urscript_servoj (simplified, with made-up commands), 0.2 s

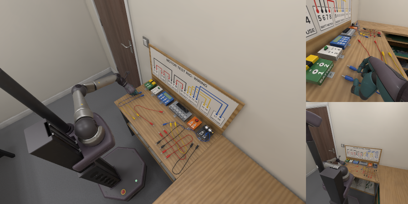R joints -79 96 -70 63 36 67 141, 547 304 857, 49 -5 -87, -10 -100 1, 10, tips 17 29 106, 18 65 108, 7 44 74, -10 40 66, -21 39 60. Torso joints 778. Base. Camera 174 -523 1862, 33 50 -80, 78 -62 -7
servoj([-1.3808, 1.6804, -1.2174, 1.1078, 0.6354, 1.1655, 2.4580])
rq_move(229)
set_thumb([0.017, 0.029, 0.106])
set_index([0.018, 0.065, 0.108])
set_middle([0.007, 0.044, 0.074])
set_ring([-0.010, 0.040, 0.066])
set_little([-0.021, 0.039, 0.060])
set_torso([0.778])
set_base([0.000, 0.000, 0.0000])

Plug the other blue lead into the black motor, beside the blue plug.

servoj([-1.3823, 1.6820, -1.2151, 1.1162, 0.6349, 1.1429, 2.4407])
rq_move(228)
set_index([0.017, 0.065, 0.108])
set_ring([-0.010, 0.040, 0.065])
set_base([0.000, 0.000, -0.0005])
